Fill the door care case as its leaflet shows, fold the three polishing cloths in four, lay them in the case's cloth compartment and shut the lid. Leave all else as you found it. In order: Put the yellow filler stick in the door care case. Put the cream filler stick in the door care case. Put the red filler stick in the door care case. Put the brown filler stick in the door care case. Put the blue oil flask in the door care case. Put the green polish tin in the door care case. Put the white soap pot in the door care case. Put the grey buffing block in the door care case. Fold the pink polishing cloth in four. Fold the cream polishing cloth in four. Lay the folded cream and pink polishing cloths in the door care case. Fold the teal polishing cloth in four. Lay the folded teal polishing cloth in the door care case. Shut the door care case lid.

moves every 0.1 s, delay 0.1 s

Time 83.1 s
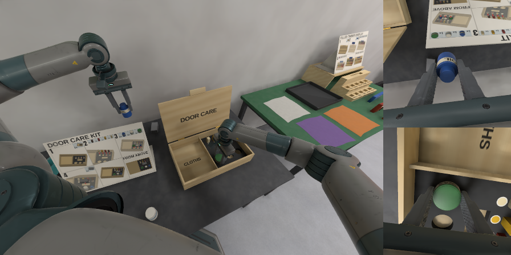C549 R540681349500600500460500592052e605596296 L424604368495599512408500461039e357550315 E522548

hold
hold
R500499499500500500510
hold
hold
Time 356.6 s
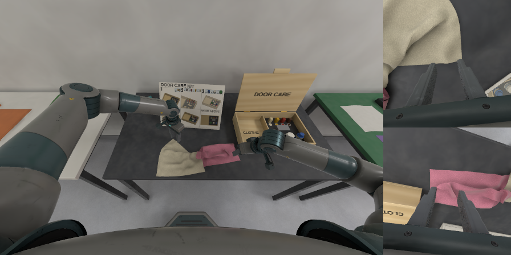C553 R563668335486595530401490486043e645603272 L475685369500600500424500565042e409575334 E500552

L498518498
L499515498
L499509499
L499506499
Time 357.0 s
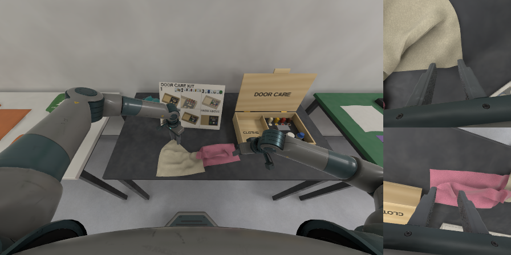C553 R563668335486595530401490486043e645603272 L474691369500600500426500567042e410579333 E500552

hold
hold
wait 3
L500501499
L500502499
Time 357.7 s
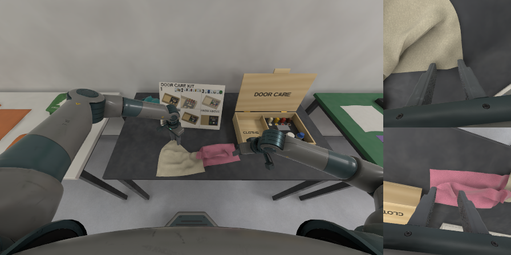C553 R563668335486595530401490486043e645603272 L474692369500600500426500567042e411580333 E500552

L500503499
L499503499
L499504499
L499503499500500500495
